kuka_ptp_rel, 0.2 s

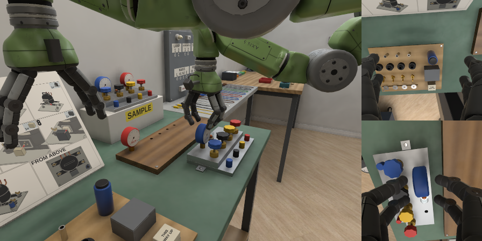R joints -23 2 20 93 117 152 141, 445 -40 101, 0 0 -100, 100 -1 0, 41, tips 18 -29 147, 18 28 146, -18 28 146, -18 -28 146. L joints 16 -2 71 41 124 143 -162, 529 323 193, 0 0 -100, 0 -100 0, 126, tips 18 74 147, 18 -74 147, -18 -74 147, -18 74 147. Torso joints 841. Base. Camera 156 473 323, 55 -76 -35, -81 -59 0

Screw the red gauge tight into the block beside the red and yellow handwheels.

R: PTP_REL {A1 -0.29, A2 -1.01, A3 9.87, A4 -6.61, A5 -6.83, A6 7.53, A7 -16.53}
L: PTP_REL {A1 -0.01, A2 0.08, A3 -0.06, A4 -0.05, A5 0.01, A6 -0.02, A7 0.02}
